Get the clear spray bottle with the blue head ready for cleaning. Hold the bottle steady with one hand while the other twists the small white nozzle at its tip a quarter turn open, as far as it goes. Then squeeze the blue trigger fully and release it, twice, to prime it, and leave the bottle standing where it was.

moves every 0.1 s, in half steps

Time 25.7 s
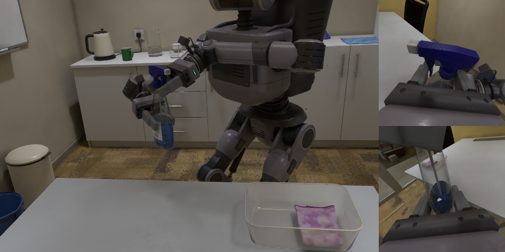C522 R474601496552533421417499445050e467594607 L469571493421537450446499584058e576552487

hold
L503500495498500499527
L507500490498500499530
hold
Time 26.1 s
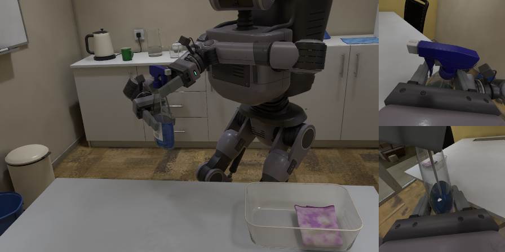C522 R474601495552533421417499445050e467594607 L470571493421537451446498584058e577552486

L504502493
hold
hold
hold
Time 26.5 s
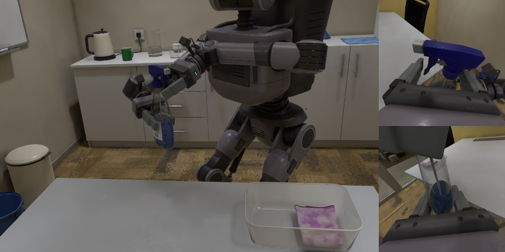C522 R474601496552533421417499445050e467594607 L470571492422537450446499584088e577552486

L502496501
L516492509
L529486518
L534484521e521488500
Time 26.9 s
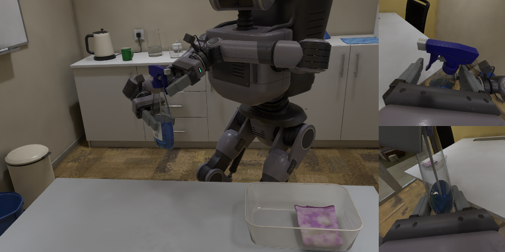C522 R474601496552533421417499445050e467594607 L474569495422537450446499584088e579552486

L529484522499500502460e518486501
L514488528496504507460
L497492530494510511460
L489496519494508511500
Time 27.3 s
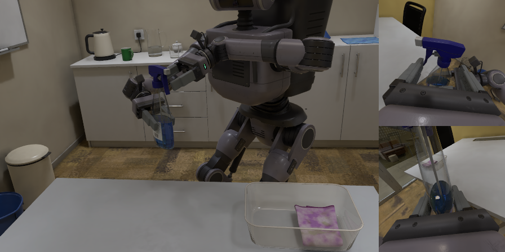C522 R474601496552533421417499445050e467594607 L476567500418531452450499586080e582551486

L489498508496504507500
L495502502499502502480
L498500499
hold
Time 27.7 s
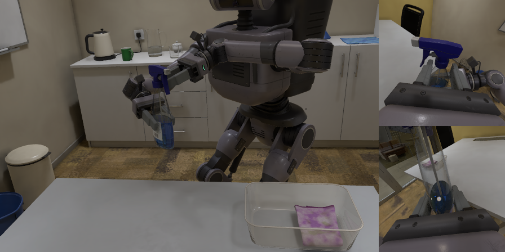C522 R474601496552533421417499445050e467594607 L475567500417529453451499587044e581552486

hold
hold
L482506490
L468512480
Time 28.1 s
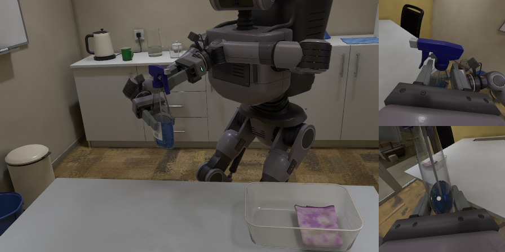C522 R474601496552533421417499445050e467594607 L472568499417529453451499587044e580552486

L468514480500498500500
L475510487
L482506490
L489504492e495496502
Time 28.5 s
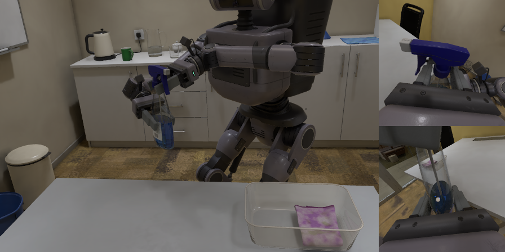C522 R474601496552533421417499445050e467594607 L467570496417529452450499587044e576554486

hold
hold
hold
L500498500499500502482
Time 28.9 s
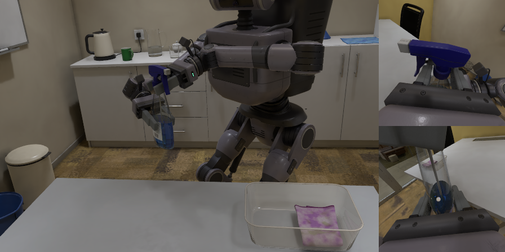C522 R474601496552533421417499445050e467594607 L467570496417529452450499587044e576553486

hold
L500500500500500500500
hold
hold
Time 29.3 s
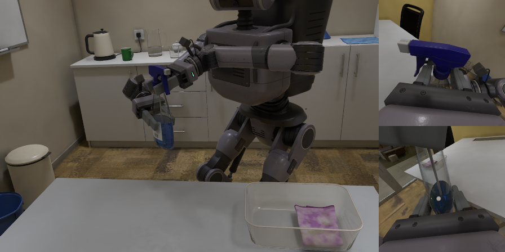C522 R474601496552533421417499445050e467594607 L467570496417528452450499587044e576553486

hold
hold
hold
hold
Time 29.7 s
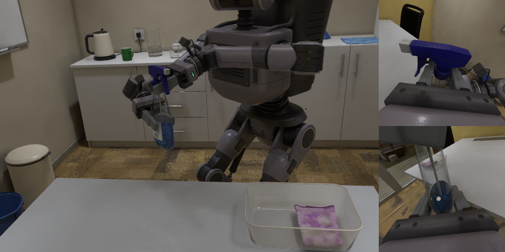C522 R474601496552533421417499445050e467594607 L467570496417528452450499587037e576553486

hold
R500498500500500500540
R500498500500500500540
R500498500500500500540
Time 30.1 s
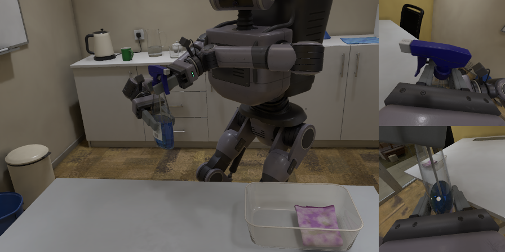C522 R474601496552533421417499445050e467594607 L467570496417528452450499587037e576553486

R500498500500500500540
R500498500500500500540
R502500501500500500530
hold
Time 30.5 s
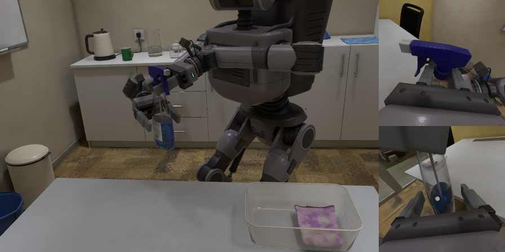C522 R474600496552533421417499445090e467593607 L467571496417529452450499587037e576553486

R499502502
R493496510
R483486527
R473478545
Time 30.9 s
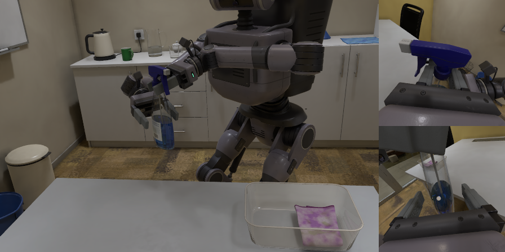C522 R471598500552533421416499445094e465594610 L467570496417529452450499587037e576553486

R466472554
R463466560
R462466561
R459466562
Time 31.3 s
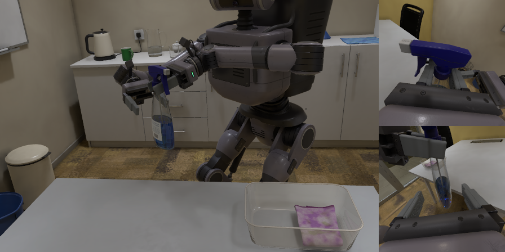C522 R463591513551533421416499445094e457595620 L467570496417529452450499587037e576553486

R459464562
R472472546 L495500479500492500500
R489486521 L488504443500480500500
R498498504 L481510417500470500500
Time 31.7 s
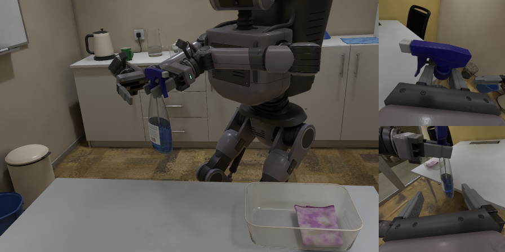C522 R458586521552533421416499445094e452595627 L465571487422529444442499581037e574554487

L480514412498466499500e463504509
L479512413498466499500e459500512
L482510413499468502500
L487512411499470502500
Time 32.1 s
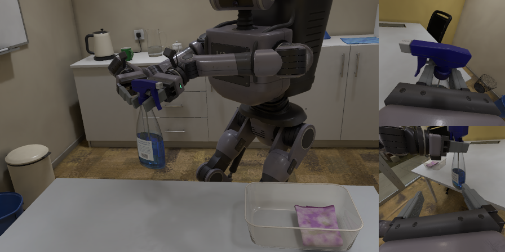C522 R458586521552533421416499445094e452594627 L461574467439528426423499564037e565555489

L491512411500470500500
L493508412498472499500
L496508411498472499500
L500510411500474500500
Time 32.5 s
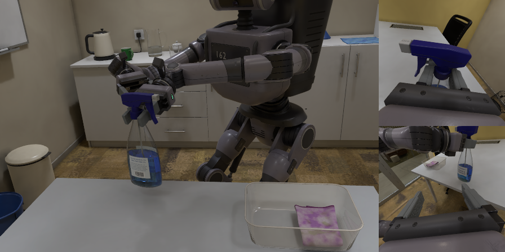C522 R458587521552533421416499445094e452595627 L460577447456528415411500546037e557558492

L504508413500476500500
L507512413500476500500e457504524
L508516413499476502500e451500532
L509518425497480501500e455510532
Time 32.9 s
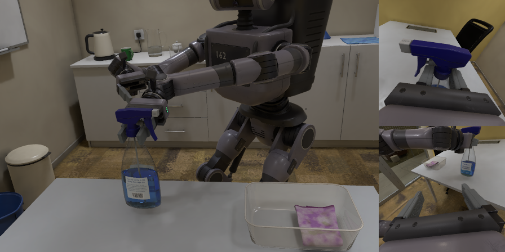C522 R458587521552533421416499445094e452595627 L461581428473528408404500528037e547560497

L508524447498488499500e463516526
L507524470500494500500e478512515
L502514488
L499506497
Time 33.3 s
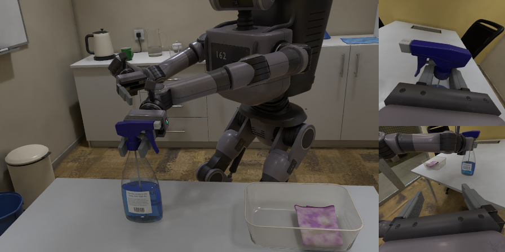C522 R458587521552533421416499445094e452595627 L462585422476527407403500524037e542563501

L500504500
hold
hold
L500504500501500498510
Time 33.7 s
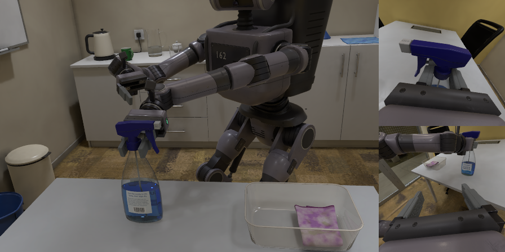C522 R458586521552533421416499445094e452595627 L462585422476527407403500525037e542563501

L500504500501500498509
hold
hold
hold
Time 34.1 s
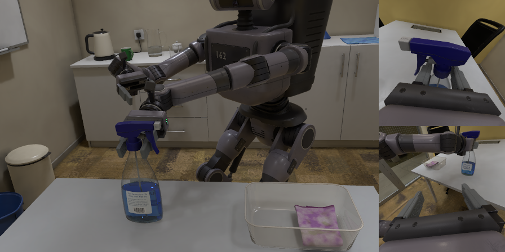C522 R458587521552533421416499445094e452595627 L462586422476528407403500525046e542563501

hold
L504494518
L512484550
L521476575
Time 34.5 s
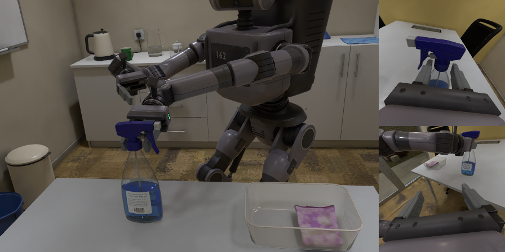C522 R458587521552533421416499445094e452595627 L464583430476528407403500525046e545560499

L524474586
L522476580500498500540
L517480564500498500540
L513486543500500500540
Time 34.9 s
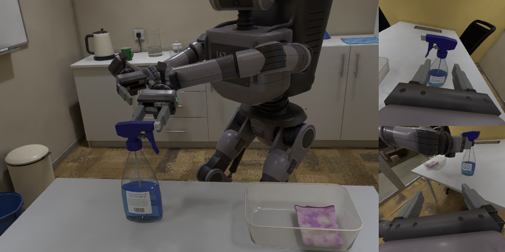C522 R458587521552533421417499445094e452595627 L468579446477527407403500524070e552554495

L507492524500500500540
L503496511
L500498504
hold
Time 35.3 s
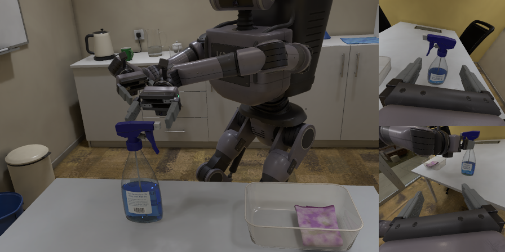C522 R458587521552533421416499445094e452595627 L469578448477527407403500524094e553553495

hold
hold
hold
hold
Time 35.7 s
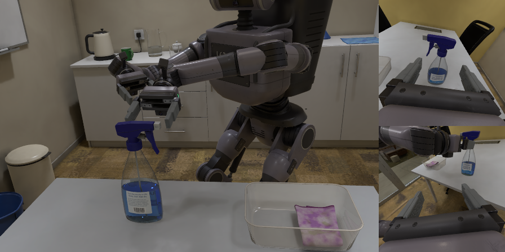C522 R458587521552533421416499445094e452595627 L469578448477527407403500524094e553553495

hold
hold
hold
hold
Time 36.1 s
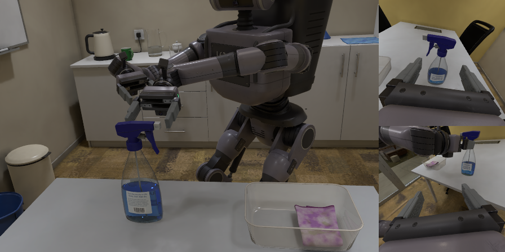C522 R458587521552533421416499445094e452595627 L469578448477527407403500524094e553553495

done
